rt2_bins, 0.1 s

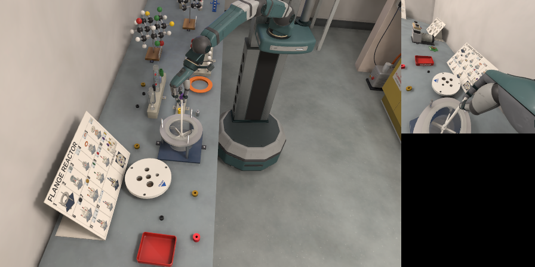R 645 -541 291, 26 9 -96, 45 -89 4, 0, tips 15 38 125, 16 57 126, 6 44 67. Base. Camera 1614 -550 1173, -66 7 -74, 4 100 5

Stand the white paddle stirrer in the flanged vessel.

0 128 128 123 128 128 128 255 128 128 128 128 128 128 128 128 128 128 128 128
